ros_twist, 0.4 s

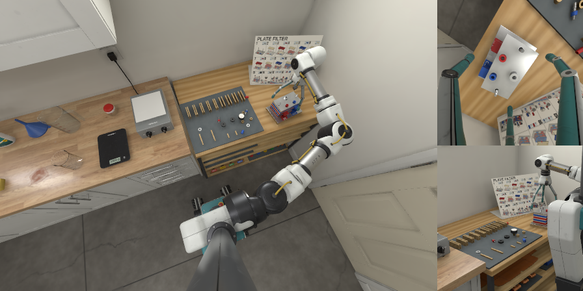R 514 -666 127, 1 -1 -100, 99 10 1, 175, tips 0 -97 200, 84 48 199, -83 48 199. Base. Camera 71 -33 973, 34 -13 -93, -36 -93 -1

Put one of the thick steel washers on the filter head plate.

twist: {linear: {x: -0.001, y: 0.000, z: 0.031}, angular: {x: 0.00, y: 0.00, z: 0.00}}
gripper: {position: 0.175}
thumb: {thumb_x: 0.000, thumb_y: 0.000, thumb_z: 0.000}
index: {index_x: 0.000, index_y: 0.000, index_z: 0.000}
middle: {middle_x: 0.000, middle_y: 0.000, middle_z: 0.000}
cmd_vel: {linear: {x: 0.000, y: 0.000}, angular: {z: 0.000}}
